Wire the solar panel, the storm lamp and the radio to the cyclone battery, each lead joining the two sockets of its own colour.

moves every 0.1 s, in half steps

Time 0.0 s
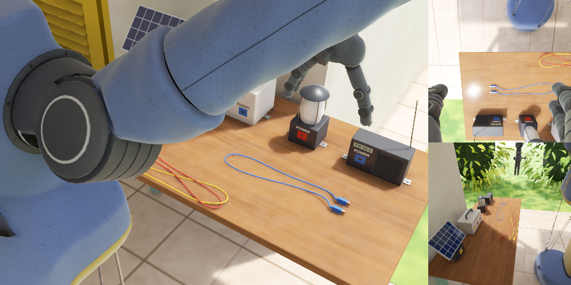C538 R563648480500600500421500562153t500408677i515590678m485590678e572511382

R496498499
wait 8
Rt500501500i500499500m500499500
R497500499t500509500i500491500m500491500e511514496
R497504499t500512500i500488500m500488500e518524496
Rt500511500i500489500m500489500e516522496
Rt500509499i500490499m500490499
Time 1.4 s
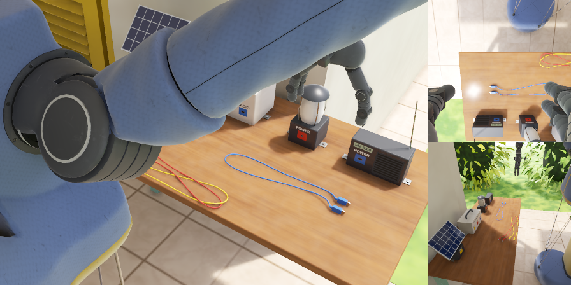C538 R564649480500600500421500562135t500421677i515577679m485577679e574514381

Rt500507499i500489499m500489499
Rt500506500i500489500m500489500
Rt500506500i500488500m500488500
Rt500507500i500488500m500488500
R496496499t500508500i500488500m500488500
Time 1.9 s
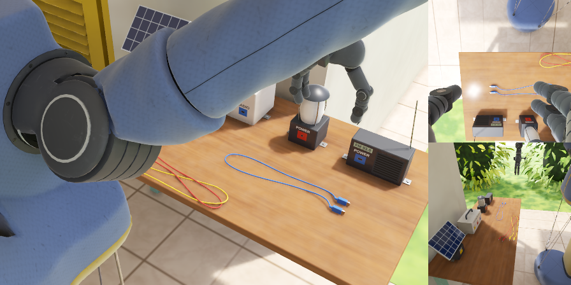C538 R563649480500600500421500562106t500431677i515560678m485560678e574514381

R494494500t500508500i500488500m500488500
Rt500509500i500488499m500488499
Rt500509500i500488494m500488494
Rt500509500i500488488m500488488
Rt500509500i500487484m500487484
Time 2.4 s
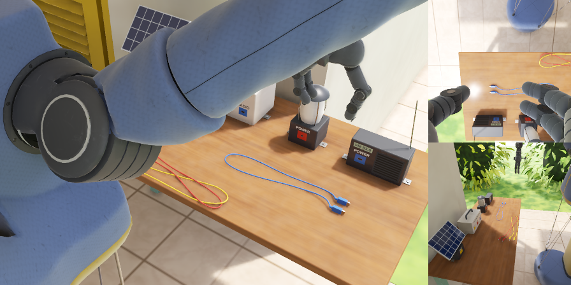C538 R563648480500600500421500562074t500444677i515540670m485540670e574513381

Rt500510499i500489488m500489488
Rt500512492i500489493m500489493
Rt500512488i500490498m500490498
Rt500512484i500494499m500494499 B500501500
Rt500511489i500495500m500495500 B502507500
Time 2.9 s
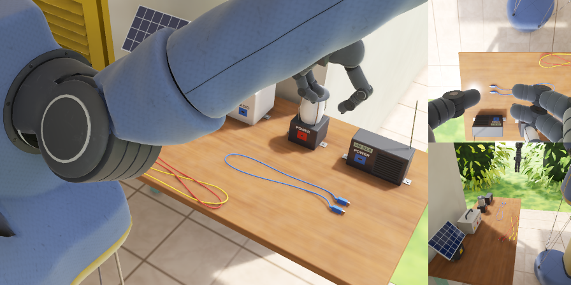C538 R563648480500600500421500562040t500463663i515526660m485526660e574513381

Rt500509494i500496500m500496500 B506517500
Rt500507498 B509529500
Rt500506499 B512539500
Rt500505500 B515548500
Rt500504499i500499499m500499499 B518555500
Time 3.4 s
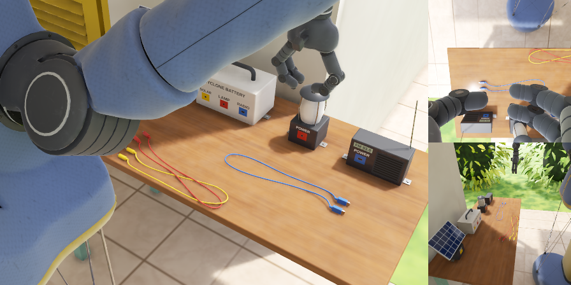C538 R551648497500600500421500562027t500473659i515522660m485522660e564513397

Rt500501500i500499500m500499500 B519561500
Rt500502499i500498499m500498499 B520564500
Rt500507497i500494498m500494498 B520565500
Rt500501500i500499500m500499500 B520565500
Rt500501501i500502501m500502501 B520563500
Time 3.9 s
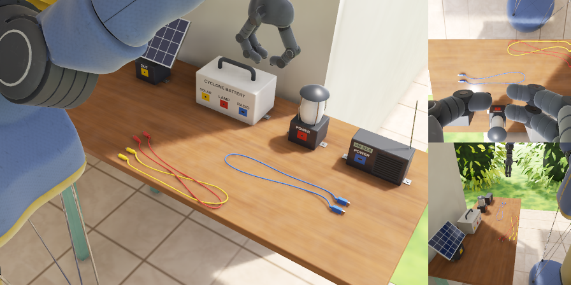C538 R531648525500600500421500562019t500478657i515519659m485519659e544513424

B519558501
B516551501
R499498496 B513543500
B510534500
B507523500
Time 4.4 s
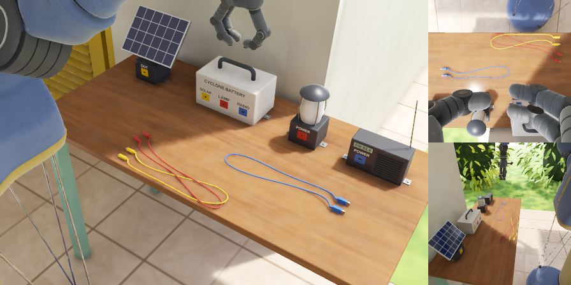C538 R517648545500600500421500562022t500477658i515522660m485522660e529514444

B504511500
hold
hold
hold
hold
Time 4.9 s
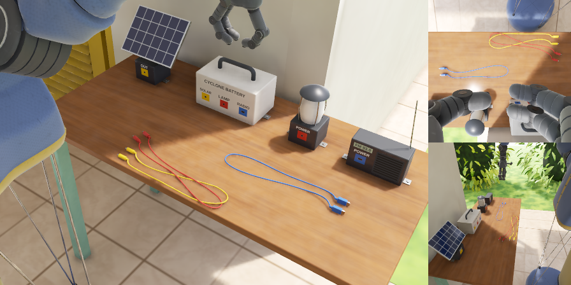C538 R517648546500600500421500562022t500477658i515522660m485522660e528514447

hold
hold
hold
hold
hold
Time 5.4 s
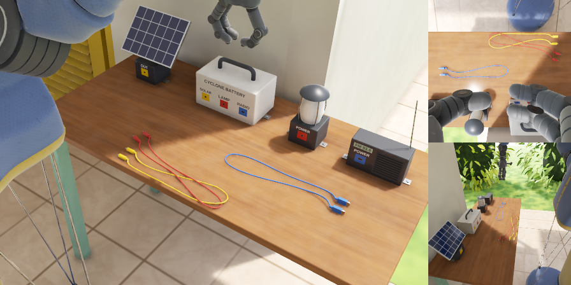C538 R517648546500600500421500562022t500477658i515522660m485522660e528514448

hold
R497506486500494500500
R500520470500486500500
R505536445500482500500
R511548424500484500500
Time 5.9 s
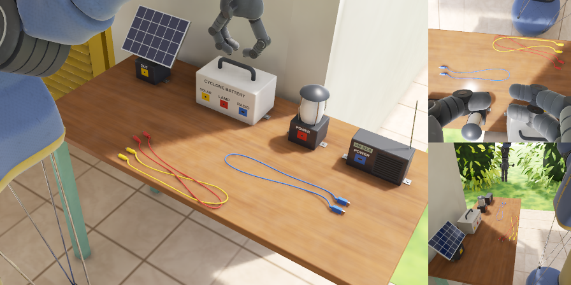C538 R518654538500600500416500554022t500477658i515522660m485522660e529516443

R512558410500484500500
R511564407500484500500
R511564407499484498500
R509562409499484498500
R509562409499484498500e518576408
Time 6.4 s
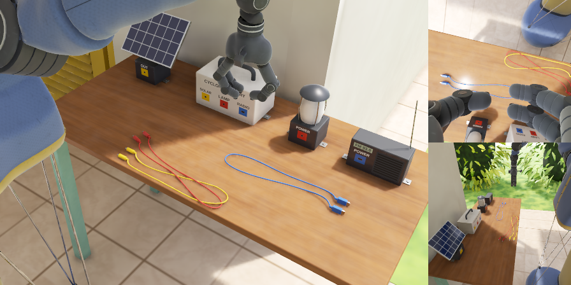C538 R522671514499600501409499541022t500477658i515522660m485522660e535530422

R511562409499484498500
R513564406499484498500
R513562408499484498500
R510554417497486499500
R508546429497488499500
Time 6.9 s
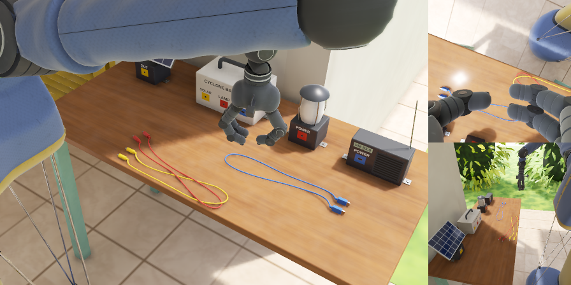C538 R526688490499600501404499528022t500477658i515522660m485522660e536553396

R508542440497488499500
R507540442499490498500e481550437
R505538445499490498500e478528446
R504536445499490498500e477510461
R497552446497488499500
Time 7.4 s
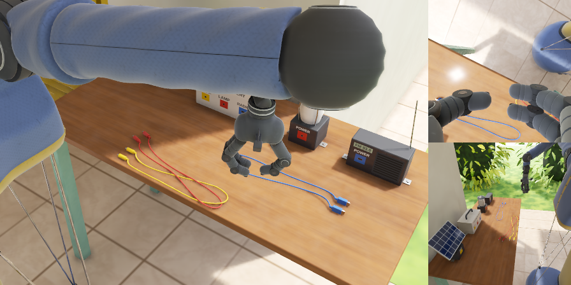C538 R528699475500600501402500518022t500477658i515522660m485522660e531564380

R490570444497486499500
R479568467500488500500
R472544500502492499500
R468526524499492498500
R469522531499492498500
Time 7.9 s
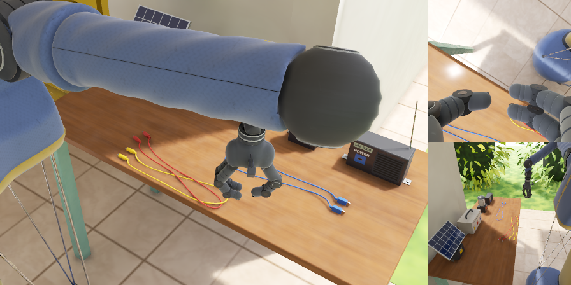C538 R522713473500600500400500508022t500477658i515522660m485522660e532575377

R470522528500494500500
R476514522500496500500
R483506517
R487500516499498498500
R488500515e490590497
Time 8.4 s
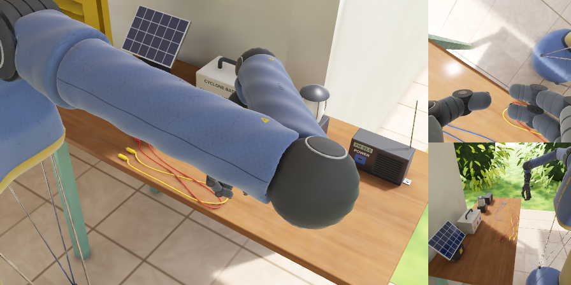C538 R518716477500600501400500505022t500477658i515522660m485522660e531606374

R488500515499498498500e498552505
R488502515e505520513
R488502515498496501500e509506514
R488498515e510498516
R488500513500498500500e508490510
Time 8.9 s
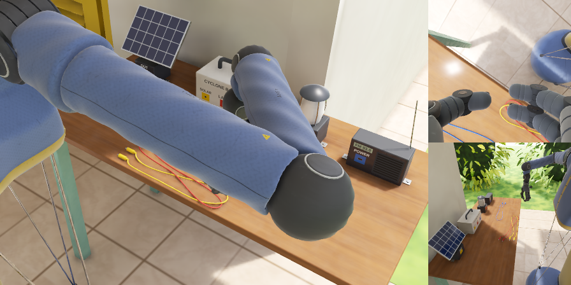C538 R516717481500600500400500503022t500477658i515522660m485522660e532617377

R488500513e508488510
R488500513500498500500e509488514
R488500513e509488514
R488500513500498500500e507490508
R488500513500498500500e507492508
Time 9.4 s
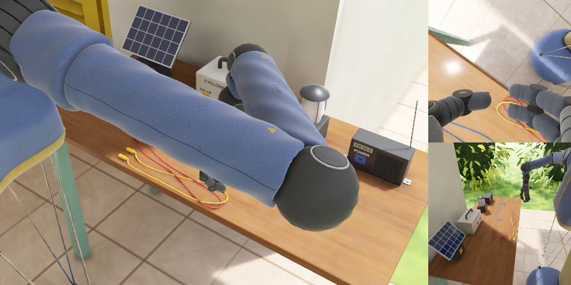C538 R513718484500600500400500501022t500477658i515522660m485522660e535617381

R488500513500496500500e508490510
R487500516e509492514
R485500518500498500500e511494517
R484502521500496500500e511496519
R484502521e511496519
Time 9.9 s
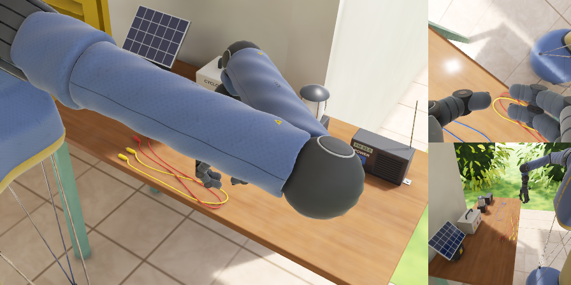C538 R511719489500600500400500498022t500477658i515522660m485522660e538617387

R483502519500496500500e509500520
R483500519e509500520
R483500519500496500500e510496522
R484500521e510496522
R484502521500496500500e509500520
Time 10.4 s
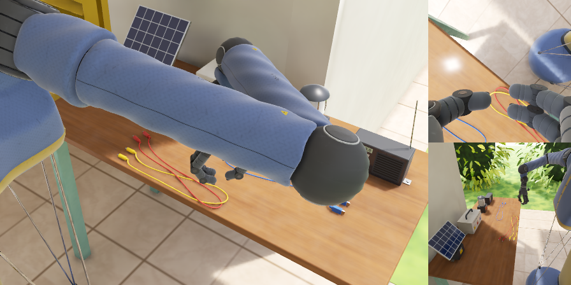C538 R507720494500600500400500495022t500477658i515522660m485522660e542618395

R479502525500496500500e512502527
R471506538500494500500e520504548
R463506552500492500500e525508568
R459508557500490500500e526508576
R451512569500488500500e527510599
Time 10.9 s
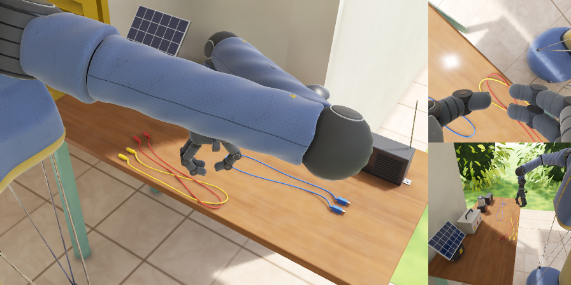C538 R499723506500600500401500488022t500477658i515522660m485522660e548620411

R440514586500484500500e530508629
R434516594500484500500e527498650
R433516597500484500500e523478656
R434516594500484500500e515460658
R435514592500484500500e504462656
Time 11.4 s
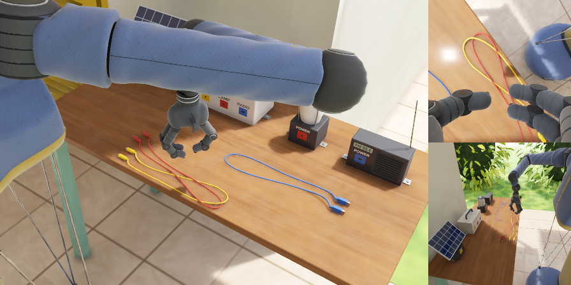C538 R483728531500600500404500473022t500477658i515522660m485522660e554617453

R435514592500484500500e493466651
R437516591502484499500e484482638
R437516591503484501500e476500622
R436516587501484502500e470492622
R437516591501484502500e464480624
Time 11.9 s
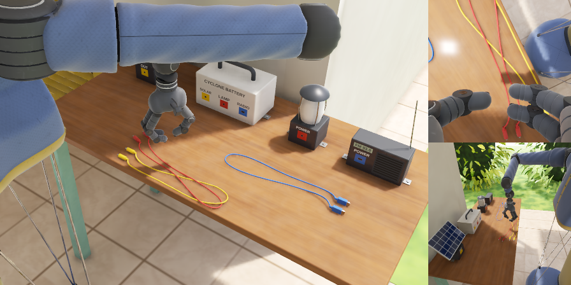C538 R467733555500600500409500460022t500477658i515522660m485522660e549612492

R438516593502484499500
R434522594502484499500
R434526592500482500500
R438530587501482502500e449526589
R441534579503484501500
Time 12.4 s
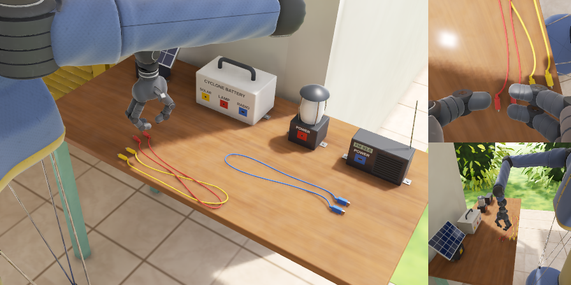C538 R452740579500600499416499446022t500477658i515522660m485522660e536615522

R451534565502484499500
R459532551502484499500
R471528536502486499500
R480520522502490499500
R489510510503494501500
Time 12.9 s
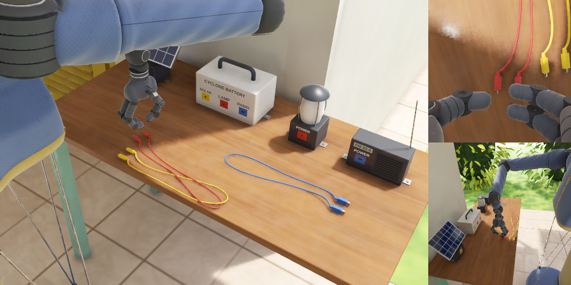C538 R444748590500600499423500436022t500477658i515522660m485522660e527621536

hold
hold
hold
R501506497498500505500t500501500i500498500m500498500
R506518494495500510500t500502499i500498499m500498499
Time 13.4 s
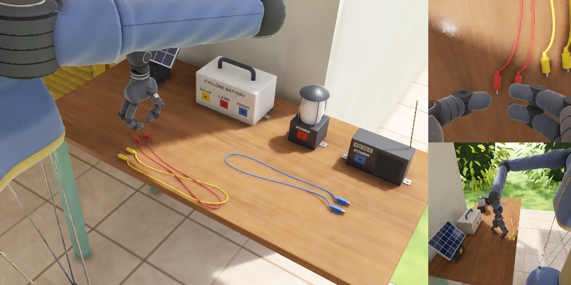C538 R444749590497600499423497436021t500478658i515521660m485521660e527622534

R513536489494502513500t500501500i500499500m500499500
R516548486494502513500e518532462
R513544489494502513500
R504532494496502512500
R501520497499500509500
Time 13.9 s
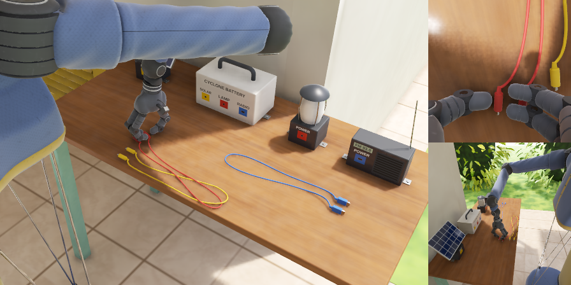C538 R447760587486599494423485438020t500478658i515521660m485520660e531630527

R497512499499500504500
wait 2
R497500499t500500501
hold
Rt500503501i500496500m500496500
R497496497t500504501i500495500m500495500
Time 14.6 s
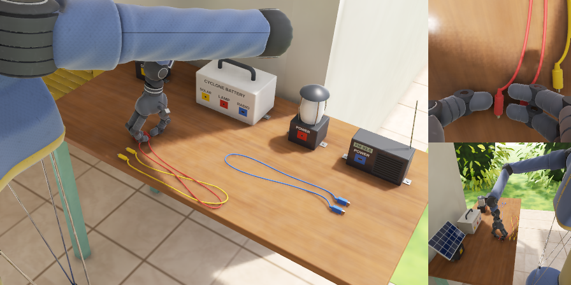C538 R447761587485599494423484438018t500479658i515520660m485520660e531631525

R499494496i500495500m500495500
Rt500503500i500495500m500495500
Rt500503500i500495500m500495500
Rt500504500i500495500m500495500
Rt500499500i500495500m500500499
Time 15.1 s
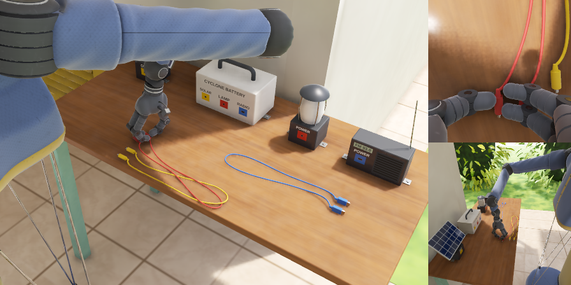C538 R447760587485599494423484438008t500484659i515514661m485514661e531631525

Ri500494499m500501499
Ri500493499
Ri500493499
Ri500494499
Rt500501500i500497499
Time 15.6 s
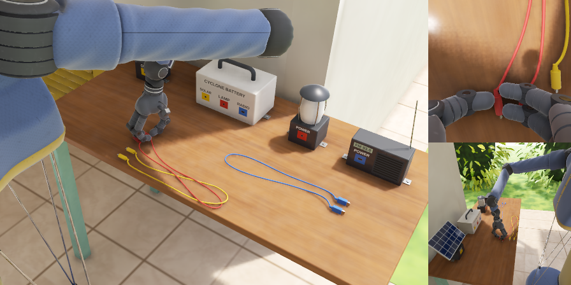C538 R447760587485599494423484438008t500481659i515508662m485515660e531631525

Rt500511494i500492494m500492496
Rt500520488i500484489m500484492
Rt500526482i500479484m500479487
Rt500525483i500479485m500480488
Rt500525482i500478485m500481488
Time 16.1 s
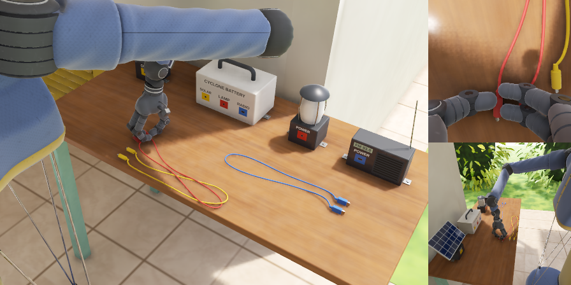C538 R447760587485599494423484438003t500485659i515507660m485512659e531631525

Rm500480488
Ri500477485
R497496499t500525481
R498488501
R500474500
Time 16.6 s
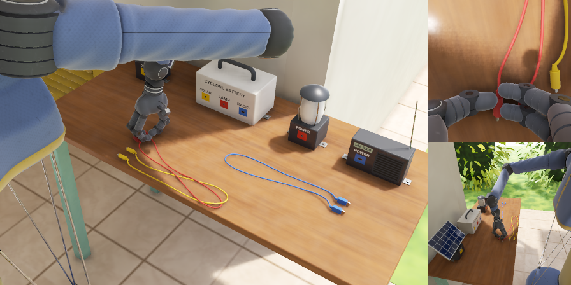C538 R447760587485599494423484438002t500485659i515507661m485512660e531630525

R503456501501510497500
R507440502501522497500
R525428506503536497500e529460468
R548422510502548495500t500526481i500475483m500480488
R576438517502552493500
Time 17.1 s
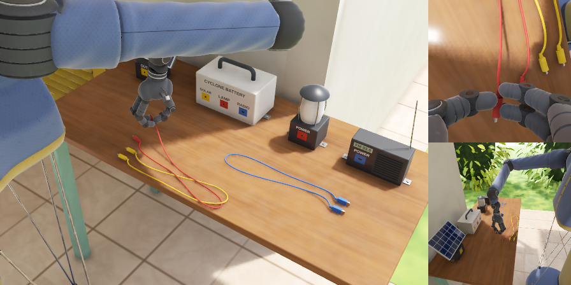C538 R453744588486599500410488459002t500485659i515508662m485511660e537622518

R594462525502552493500
R604484528502552493500t500527480m500479487
R606498529502554493500e519496459
R603508533502554493500e511500472
R599516538500552494500e505506485
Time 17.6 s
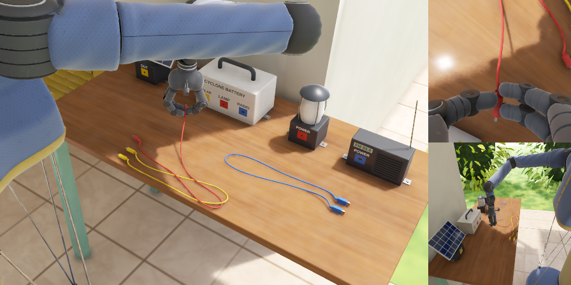C538 R481740596493600506400493507002t500486660i515508663m485511661e543618507

R586526543499552492500e496518501
R572534546499552492500e489522517
R552534543499552492500
R535530536499550492500
R520524525500532494500
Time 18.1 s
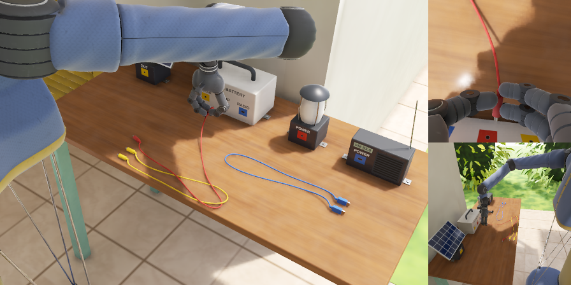C538 R499749607501600505415499552002t500486660i515508663m485511661e541623511

R508516516
R503506508
hold
hold
hold
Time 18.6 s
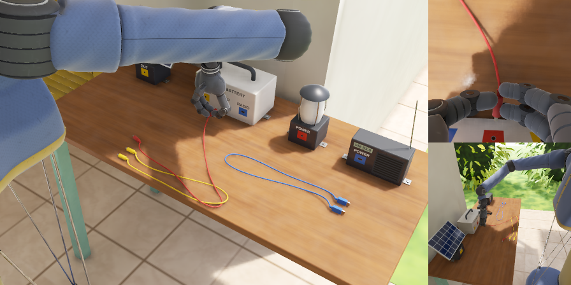C538 R501751609503600505418499557002t500486660i515508663m485511661e539625513

R505494507497494499500
R510494511494492502500
R512494515493490505500
R514496514491490503500
R512494517494494502500
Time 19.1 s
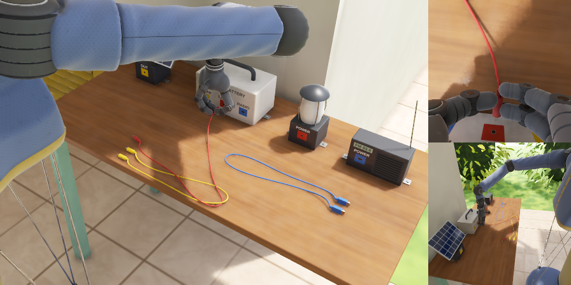C538 R504751611501600501414500551002t500486660i515508663m485511661e538624517

R511496517
R507498514
R507496512
R504496511
R503496509
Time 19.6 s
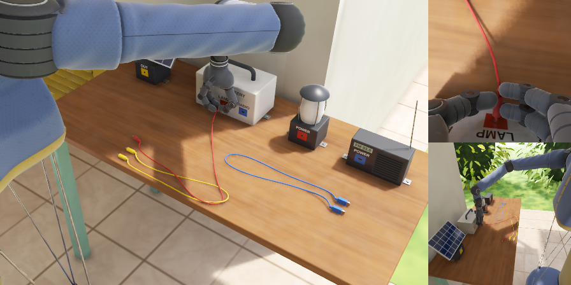C538 R506751615500600500414500551002t500486660i515508663m485511661e536624520

R503498508
R503496508
R503496509
hold
hold
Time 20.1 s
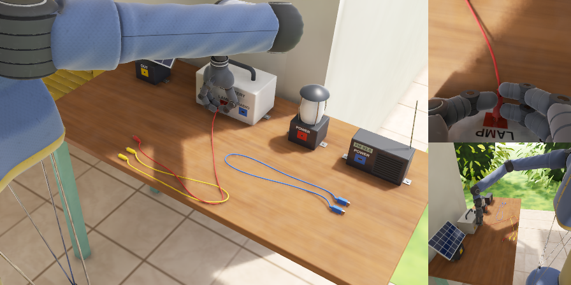C538 R507751615500600500414500551002t500486660i515508663m485511661e536624520

hold
R506494511
R507494514
R509492518
R509492518t500527479i500474482m500478485
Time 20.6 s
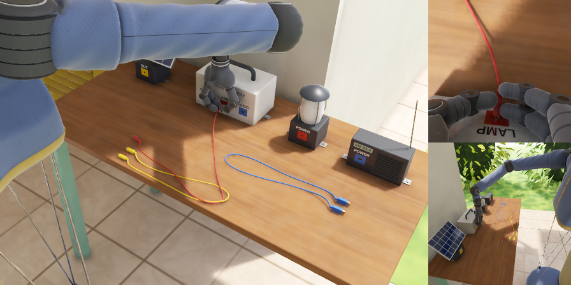C538 R507751616500600500414500551002t500486660i515508663m485511661e535624521

R506492517
R509492518
R510492522
R511492524
hold
